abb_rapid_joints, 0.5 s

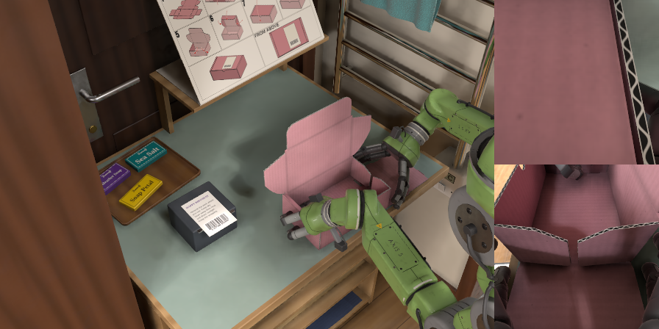R joints 12 -3 55 25 95 -111 20, 515 -70 25, 3 86 -50, 100 -4 0, 126, tips 18 -85 140, 18 83 142, -18 81 143, -18 -83 142. L joints -13 -29 43 83 4 -64 -57, 551 141 20, 70 4 -71, 0 100 5, 8, tips 19 18 128, 18 -6 127, -18 -6 127, -18 15 130. Torso joints 714. Base. Camera -138 783 1140, 57 -42 -71, -62 -78 -4
T_ROB_R: MoveAbsJ [11.8,-2.9,54.9,24.6,94.9,-111.4,19.7], vmax, fine, tool0;
T_ROB_R: g_MoveTo 126.1;
T_ROB_R: Set_thumb [18.4,-85.1,139.9];
T_ROB_R: Set_index [18.4,83.3,141.7];
T_ROB_R: Set_middle [-18.4,80.6,142.7];
T_ROB_R: Set_ring [-18.4,-82.7,141.9];
T_ROB_L: MoveAbsJ [-12.7,-29.1,43.3,82.7,3.6,-63.6,-57.4], vmax, fine, tool0;
T_ROB_L: g_MoveTo 8.5;
T_ROB_L: Set_thumb [18.7,18.4,128.3];
T_ROB_L: Set_index [18.4,-6.1,127.0];
T_ROB_L: Set_middle [-18.4,-6.5,127.0];
T_ROB_L: Set_ring [-18.4,15.3,130.4];
Set_torso [714.0];
Set_base [0.0,0.0,0.0];

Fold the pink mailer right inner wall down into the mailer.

T_ROB_R: MoveAbsJ [13.3,-9.5,67.2,29.9,81.4,-118.0,29.4], vmax, fine, tool0;
T_ROB_R: Set_thumb [18.4,-101.3,126.5];
T_ROB_R: Set_index [18.4,102.6,128.1];
T_ROB_R: Set_middle [-18.4,102.6,127.7];
T_ROB_R: Set_ring [-18.4,-102.4,128.4];
T_ROB_L: MoveAbsJ [-12.6,-29.4,42.5,82.9,2.6,-61.6,-58.0], vmax, fine, tool0;
T_ROB_L: g_MoveTo 5.3;
T_ROB_L: Set_thumb [18.7,19.0,128.0];
T_ROB_L: Set_index [18.4,-3.0,125.4];
T_ROB_L: Set_middle [-18.4,-4.8,126.3];
T_ROB_L: Set_ring [-18.4,5.9,125.7];
Set_base [0.1,-0.1,0.0];
